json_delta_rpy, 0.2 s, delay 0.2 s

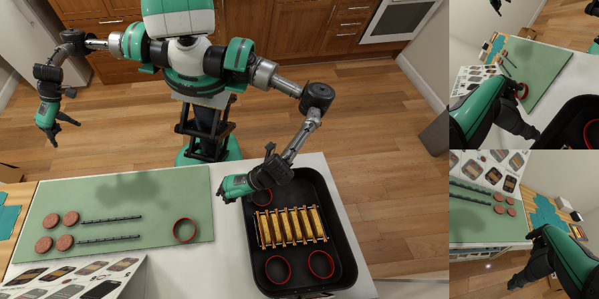R 466 -349 201, 0 0 -100, 98 -18 0, 65, tips 15 -7 125, 15 101 125, 6 44 74, -10 40 66, -21 39 60. L 500 313 162, 20 1 -98, -13 99 -1, 63, tips 15 7 124, 15 -100 126, 6 -43 74, -10 -40 66, -22 -40 59. Base. Camera 721 369 846, -48 -17 -86, -30 95 -2

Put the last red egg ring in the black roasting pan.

{"right": {"grip": 0.68}, "left": {"position": {"x": 27.5, "y": -32.5, "z": -20.7}, "rotation": {"roll": 0.2, "pitch": -0.3, "yaw": 3.6}}}
